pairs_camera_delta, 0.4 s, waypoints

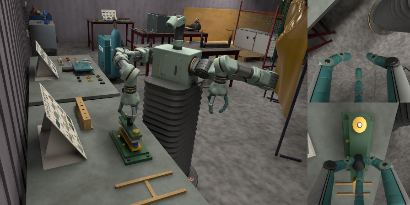R -120 79 1228, -5 89 45, 100 7 -3, 23, tips 0 -20 146, 17 9 146, -16 11 146. L 312 35 1247, -7 91 41, -35 -40 85, 44, tips 0 30 147, 26 -15 146, -26 -15 147. Base. Camera 753, 7 -91 -41

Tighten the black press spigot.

R: position x=-1 y=-2 z=-1 rotation rx=-0.2 ry=+1.5 rz=+0.8 grip=-15 thumb thumb_x=+0 thumb_y=+17 thumb_z=-8 index index_x=-24 index_y=-11 index_z=-14 middle middle_x=+21 middle_y=-17 middle_z=-15 | L: position x=+0 y=+0 z=+0 grip=+1 thumb thumb_x=+0 thumb_y=+0 thumb_z=-1 index index_x=+0 index_y=-1 index_z=+0 middle middle_x=+0 middle_y=+0 middle_z=-1 | base forward=+0 left=+0 turn_left=+0.0
